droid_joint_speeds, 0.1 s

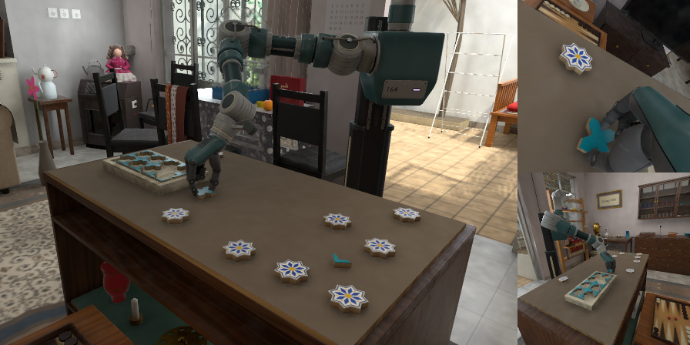R joints 46 100 -75 106 -135 54 -87, 376 -580 850, 0 0 -100, 47 -88 0, 15, tips 15 25 124, 16 66 126, 6 44 69, -10 40 62, -21 39 55. Torso joints 668. Base. Camera 1310 -495 1229, -94 5 -33, 5 100 3

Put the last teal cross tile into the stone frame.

[0.04, 0.14, 0.13, 0.10, 0.17, 0.09, -0.16, 1.00, 0.000, 0.000, 0.000, 0.000, 0.000, 0.000, 0.000, 0.000, 0.000, 0.000, 0.000, 0.000, 0.000, 0.000, 0.000, 0.000, 0.000, 0.000, 0.00]
